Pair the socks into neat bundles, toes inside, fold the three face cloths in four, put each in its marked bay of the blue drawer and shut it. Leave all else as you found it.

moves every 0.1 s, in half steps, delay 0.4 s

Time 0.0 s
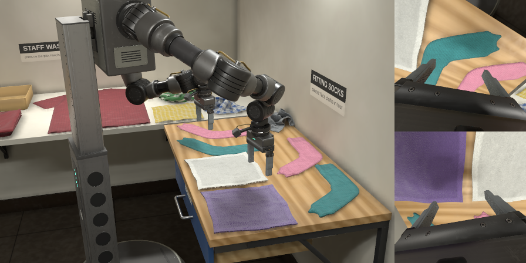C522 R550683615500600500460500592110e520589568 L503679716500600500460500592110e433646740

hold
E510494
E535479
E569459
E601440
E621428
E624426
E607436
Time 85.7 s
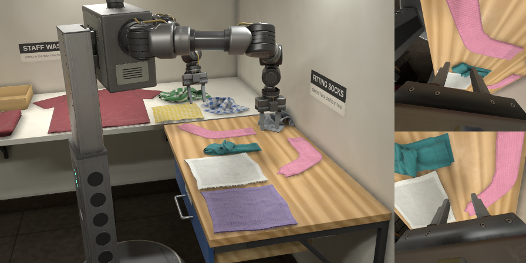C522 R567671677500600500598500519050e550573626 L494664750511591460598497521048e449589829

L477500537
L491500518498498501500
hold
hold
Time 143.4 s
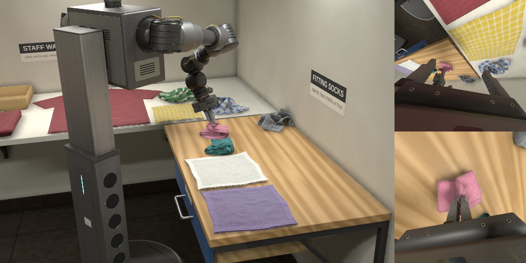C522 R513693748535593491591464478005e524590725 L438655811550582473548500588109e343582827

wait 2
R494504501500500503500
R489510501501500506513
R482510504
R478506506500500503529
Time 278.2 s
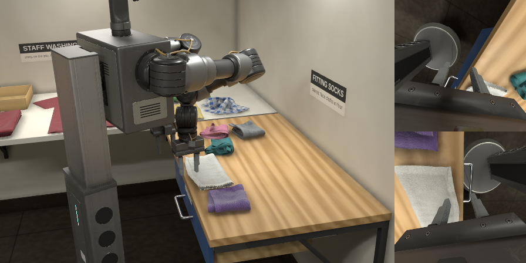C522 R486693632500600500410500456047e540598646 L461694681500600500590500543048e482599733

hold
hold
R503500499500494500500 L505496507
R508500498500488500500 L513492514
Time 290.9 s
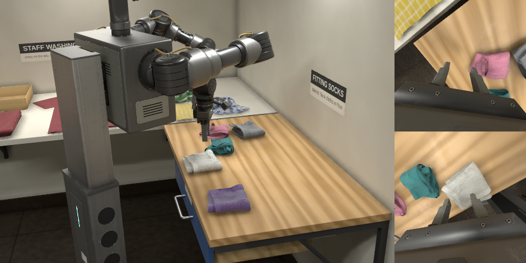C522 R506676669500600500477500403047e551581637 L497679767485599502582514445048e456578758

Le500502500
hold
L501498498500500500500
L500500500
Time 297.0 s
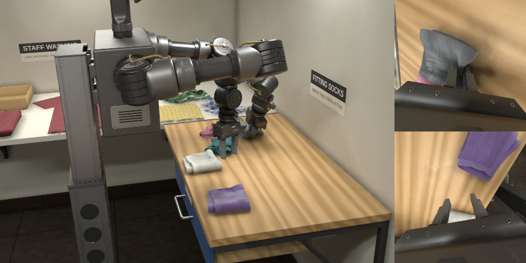C522 R523675624500600500427500432047e549578578 L556701738483590541535544417012e520602717

hold
hold
L500502500500500500500
hold
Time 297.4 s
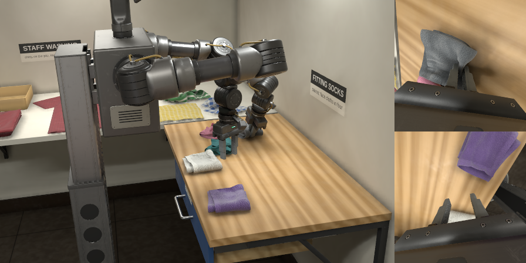C522 R523675624500600500427500432047e549578578 L556701738483590540535544417011e520602717

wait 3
L500496500
L500486502
L498468506
L496452508
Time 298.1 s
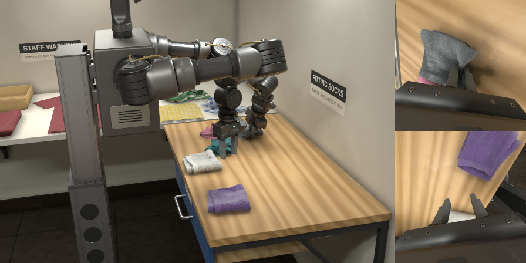C522 R523675624500600500427500432047e549578578 L556701738483590541535544417011e520602717

L493442512
L493442512
L491444518
L489446521
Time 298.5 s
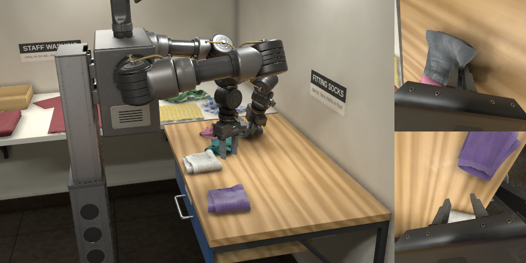C522 R523675624500600500427500432047e549578578 L555695739483590540535544417011e519597720

L487448525
L485448523
L485448521
L483448517e485454521
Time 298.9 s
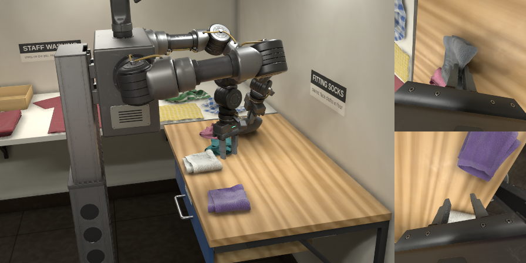C522 R523675624500600500427500432047e549578578 L554684742483590540535544417011e517588726

L481448515e483448519
L477448513e481442517
L473448511
L474450509
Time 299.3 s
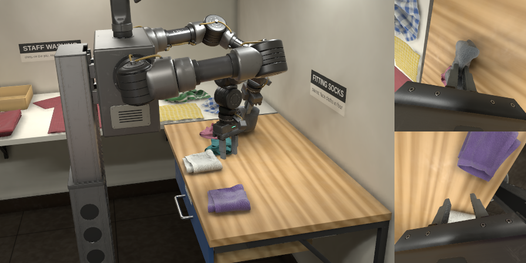C522 R523675624500600500427500432047e549578578 L551674746483590540535544417011e514579732

L480462507
L488476503e490474505
L494490502e496482498
hold
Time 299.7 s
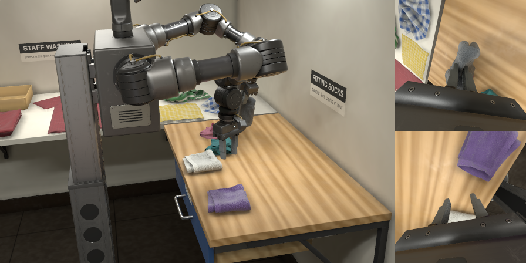C522 R523675624500600500427500432047e549578578 L546663749483590540535544417011e509569737

hold
hold
hold
hold
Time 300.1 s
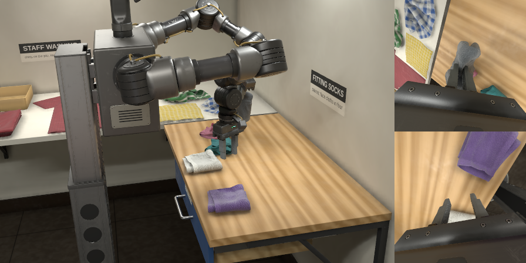C522 R523675624500600500427500432047e549578578 L544660749483590540535544417011e508565737

hold
hold
hold
hold
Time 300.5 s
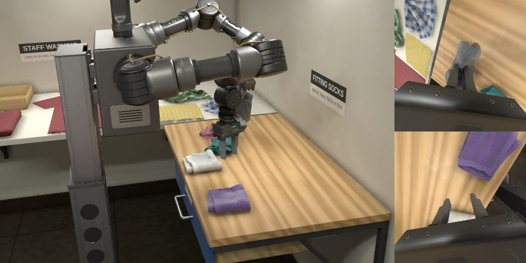C522 R523675624500600500427500432047e549578578 L544660749483590540535544417011e508565737

hold
hold
hold
hold
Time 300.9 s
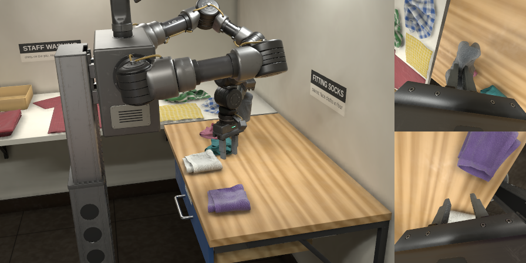C522 R523675624500600500427500432047e549578578 L544660749483590540535544417011e508565737

hold
hold
hold
hold
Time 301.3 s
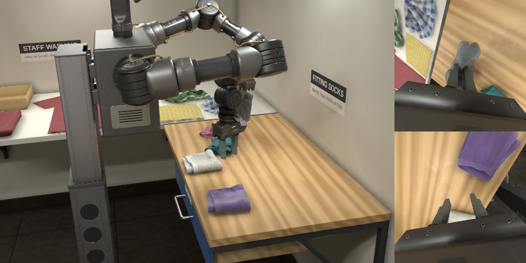C522 R523675624500600500427500432047e549578578 L544660749483590540535544417011e508565737

hold
hold
hold
hold
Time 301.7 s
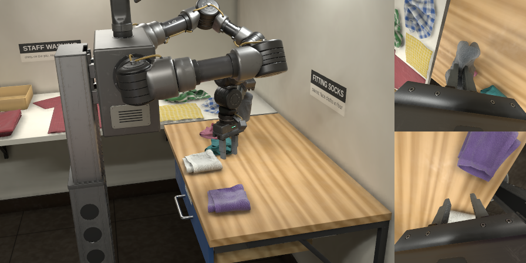C522 R523675624500600500427500432047e549578578 L544660749483590540535544417011e508565737

hold
B495500500
B484500500
B470500500
B456500500
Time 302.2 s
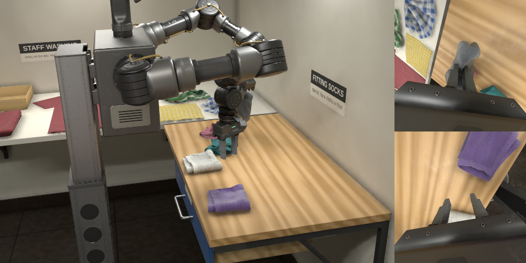C522 R523675624500600500427500432047e549578578 L544660749483590540535544417011e508565737

L488492497 B446500500
B439500500
B437500500
B439500500
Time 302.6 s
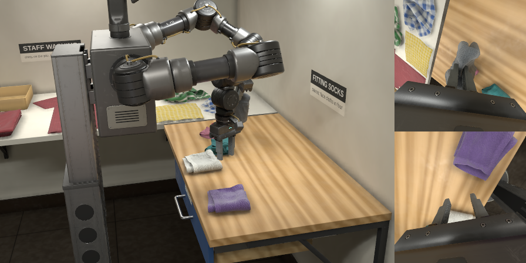C522 R516675623500600499427499432047e538578576 L537661748482590540534544417011e497565735

B444500500
B452500500
B465500500
B479500500
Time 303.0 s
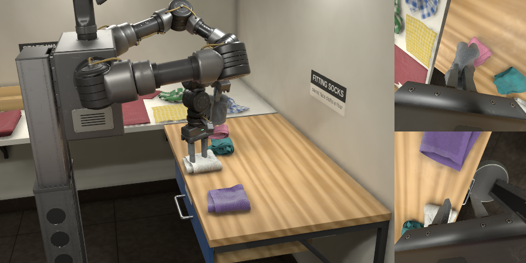C522 R490675618501600500427500432047e513578571 L511660743483590540535544417011e472565730

hold
hold
hold
hold
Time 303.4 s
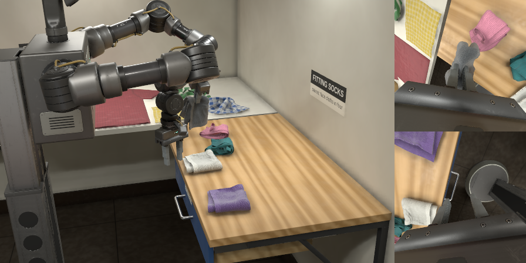C522 R471674614501600500427501432047e498578568 L492660739484590540535544417011e456565727

hold
hold
hold
hold
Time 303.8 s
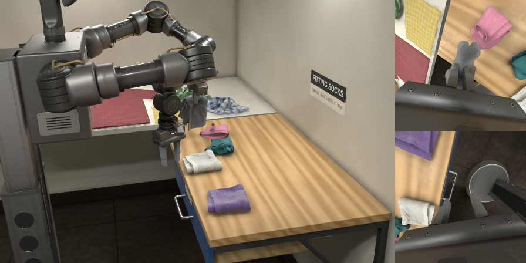C522 R472675614500600500427500432047e498578568 L493661739483590540535544417011e456565727

hold
hold
R498506496502504496497
R501516490502508494500
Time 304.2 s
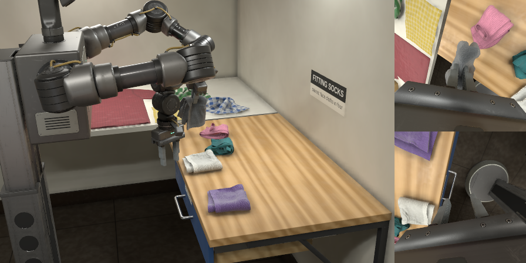C522 R472675614501600500427500432047e498578568 L492660739483590540535544417011e456565727

R505532482505514488497
R507544478507520482500
R505552478509522478500
R503552482509524478496
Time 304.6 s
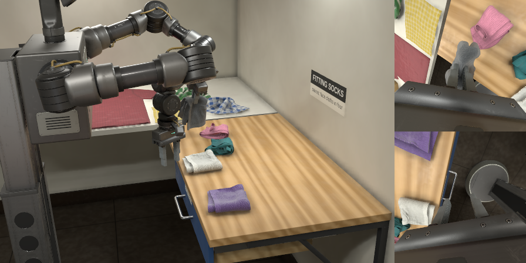C522 R472676614502600501425502434044e498579567 L492660739483590540535544417011e456565727

R503552488509524478500
R503552490509524478500
R502552494509524478500
R504554498509522478500
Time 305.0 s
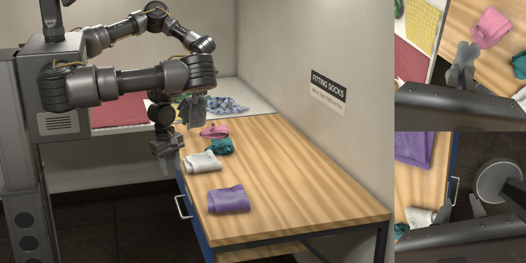C522 R473685610514599504418514444039e498587568 L493660739483590540535544417011e456565727

R504560504511520475500e471564559
R503566510511516473496e460572566
R497570522511512473500e448582573
R494572532513512473495e438588573
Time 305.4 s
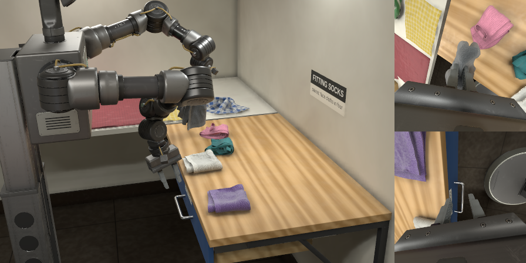C522 R474697608531595507413532462039e495599576 L493660739483590540535544417011e456565727

R492572542514512471500e426590576
R491566548513512473500e418580574
R490550540509510480500e431554560
R493528526505506488500
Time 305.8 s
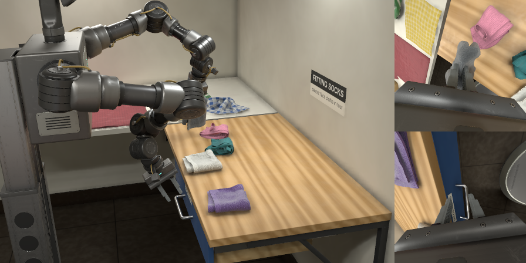C522 R474709611547588510417548473034e486615589 L493660739483590540535544417011e456565727

R499510510502502494500
hold
hold
hold
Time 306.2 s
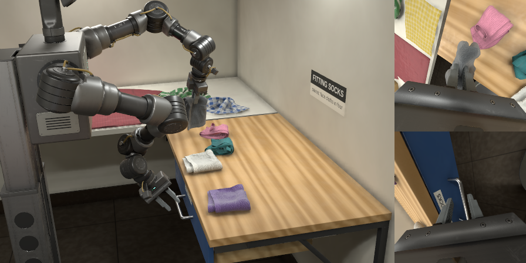C522 R472722620562578513424563484034e473627601 L492660739483590540535544417011e456565727

hold
hold
hold
hold
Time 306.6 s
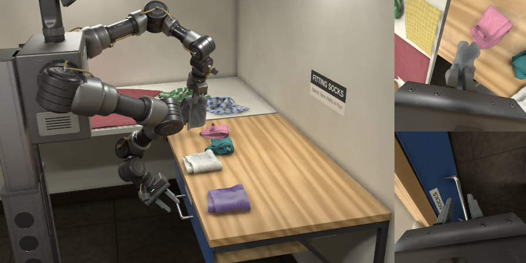C522 R472722620563577513425564484034e472627601 L493660739483590540535544417011e456565727

hold
hold
hold
hold
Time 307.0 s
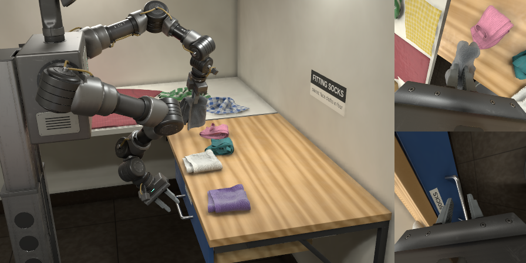C522 R472722620563577513425564484034e472627601 L493660739483590540535544417011e456565727

hold
R502504500
R506508500e505508486
R512516503e511516473
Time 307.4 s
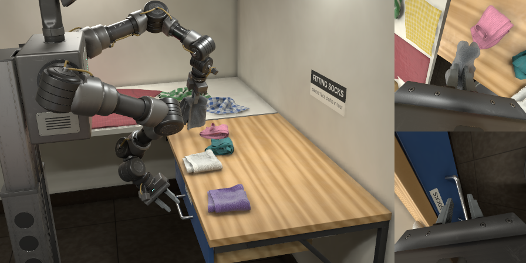C522 R472722620563577513425564484034e472627601 L492660739483590540535544417011e456565727

R516522503e516522463
R520526503e516522461
R520526503e514520461
R522524505e512516463
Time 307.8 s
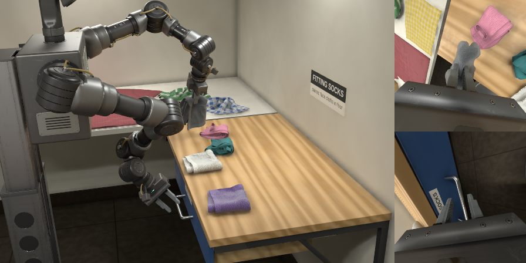C522 R473723620563577513425564484034e473629598 L492660739483590540535544417011e456565727

R520524505e512514467
R516518503e509510474
R508512502e505508482
R504506500
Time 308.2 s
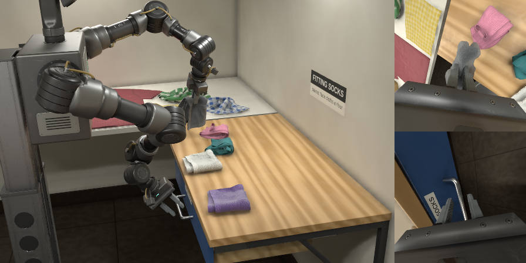C522 R477728621563577513425564484034e475633591 L493660739483590540535544417011e456565727

hold
hold
hold
hold
